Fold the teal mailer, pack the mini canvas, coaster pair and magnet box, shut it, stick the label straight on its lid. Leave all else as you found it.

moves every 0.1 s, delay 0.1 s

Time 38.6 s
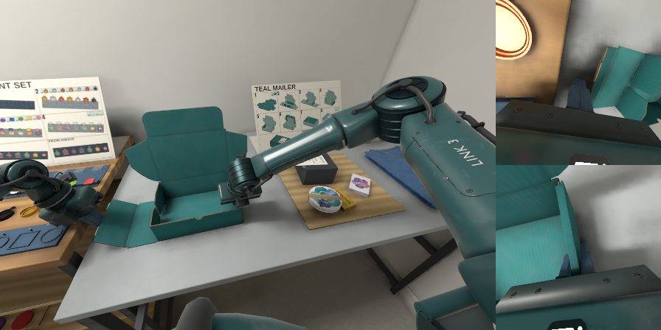C537 R490611349488589545597500526010e562527322 L401614324533594509591466524004e370544247

L526476507502500489500e500495501
L526476507502500490535e501494503
L529478508502500491500
L531482509502500493532
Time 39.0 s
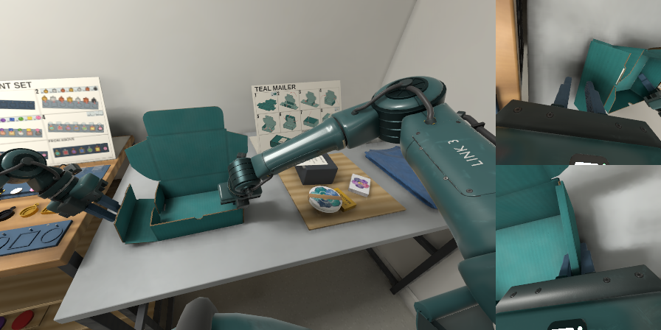C537 R490612349488589545597500526010e562528322 L412603327547587513584451523031e370543247

L533489510501500494500
L534496510501500494521
L534502510501500496500
L534505510501500498509
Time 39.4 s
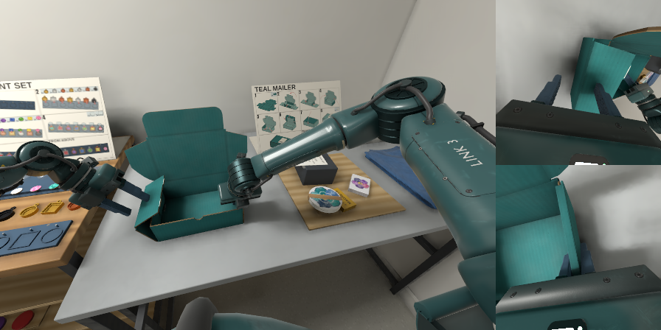C537 R490612349488589545597500526010e562527322 L426599331555582515580443522066e372543251

L533508509e510501519
L530508509500500501500e510497518
Re499501500 L520507506503498508500
L507505504506495515496
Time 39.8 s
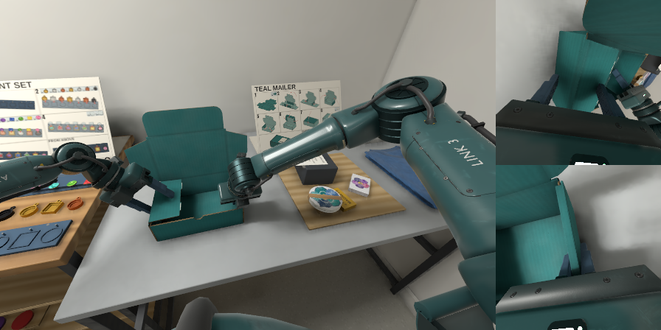C537 R490611349488589545597500526010e562527322 L439601334554583516580444521072e376543259

L501503502507493518500
L500504502508493520492
L499508502511494527500
L499511502513494533493
